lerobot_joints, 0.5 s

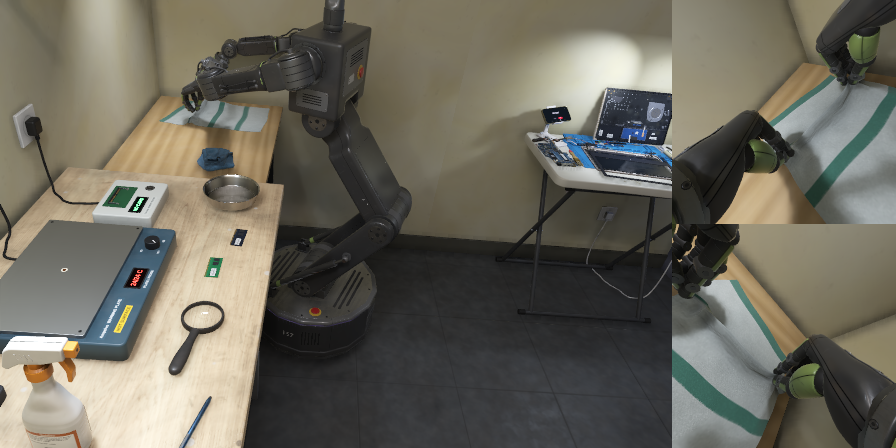R joints 69 35 -78 57 73 -42 -8, 671 -267 64, 7 -12 -99, 89 46 1, 0, tips 18 41 125, 23 54 127, 3 44 124, -12 47 122, -27 49 109. L joints 69 -3 -85 56 37 -60 71, 606 -101 65, 0 -13 -99, -100 3 0, 0, tips 10 -47 123, 21 -46 124, 3 -57 126, -13 -51 121, -27 -53 109. Torso joints 412. Base. Camera -553 1558 876, 25 -79 -56, -93 -36 10
{"right_j1.pos": 68.8, "right_j2.pos": 35.4, "right_j3.pos": -78.0, "right_j4.pos": 56.6, "right_j5.pos": 72.9, "right_j6.pos": -42.1, "right_j7.pos": -8.1, "right_grip.pos": 0, "right_thumb_x.pos": 18.3, "right_thumb_y.pos": 41.1, "right_thumb_z.pos": 124.8, "right_index_x.pos": 22.9, "right_index_y.pos": 53.7, "right_index_z.pos": 126.7, "right_middle_x.pos": 3.2, "right_middle_y.pos": 43.6, "right_middle_z.pos": 123.9, "right_ring_x.pos": -12.4, "right_ring_y.pos": 47.1, "right_ring_z.pos": 121.8, "right_little_x.pos": -27.2, "right_little_y.pos": 48.6, "right_little_z.pos": 109.3, "left_j1.pos": 69.1, "left_j2.pos": -2.8, "left_j3.pos": -84.7, "left_j4.pos": 56.4, "left_j5.pos": 37.3, "left_j6.pos": -60.5, "left_j7.pos": 70.7, "left_grip.pos": 0, "left_thumb_x.pos": 9.9, "left_thumb_y.pos": -46.9, "left_thumb_z.pos": 122.7, "left_index_x.pos": 20.8, "left_index_y.pos": -45.9, "left_index_z.pos": 124.1, "left_middle_x.pos": 3.4, "left_middle_y.pos": -57.2, "left_middle_z.pos": 126.4, "left_ring_x.pos": -12.6, "left_ring_y.pos": -51.0, "left_ring_z.pos": 121.4, "left_little_x.pos": -27.3, "left_little_y.pos": -52.7, "left_little_z.pos": 109.3, "t1.pos": 411.6, "forward.pos": 0.0, "left.pos": 0.0, "turn_left.pos": 0.0}

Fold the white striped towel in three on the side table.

{"right_j1.pos": 68.8, "right_j2.pos": 35.4, "right_j3.pos": -78.0, "right_j4.pos": 56.6, "right_j5.pos": 72.8, "right_j6.pos": -42.1, "right_j7.pos": -8.1, "right_grip.pos": 0, "right_thumb_x.pos": 18.1, "right_thumb_y.pos": 64.1, "right_thumb_z.pos": 114.6, "right_index_x.pos": 19.8, "right_index_y.pos": 37.4, "right_index_z.pos": 120.5, "right_middle_x.pos": 4.7, "right_middle_y.pos": 39.5, "right_middle_z.pos": 121.3, "right_ring_x.pos": -12.4, "right_ring_y.pos": 47.0, "right_ring_z.pos": 121.8, "right_little_x.pos": -27.2, "right_little_y.pos": 48.6, "right_little_z.pos": 109.3, "left_j1.pos": 69.1, "left_j2.pos": -5.6, "left_j3.pos": -83.8, "left_j4.pos": 48.1, "left_j5.pos": 38.9, "left_j6.pos": -56.5, "left_j7.pos": 66.1, "left_grip.pos": 46, "left_thumb_x.pos": 13.9, "left_thumb_y.pos": -17.0, "left_thumb_z.pos": 123.9, "left_index_x.pos": 21.4, "left_index_y.pos": -76.4, "left_index_z.pos": 125.4, "left_middle_x.pos": 3.9, "left_middle_y.pos": -76.6, "left_middle_z.pos": 125.1, "left_ring_x.pos": -12.7, "left_ring_y.pos": -76.9, "left_ring_z.pos": 121.3, "left_little_x.pos": -27.8, "left_little_y.pos": -78.8, "left_little_z.pos": 109.2, "t1.pos": 411.6, "forward.pos": 0.0, "left.pos": 0.0, "turn_left.pos": 0.0}
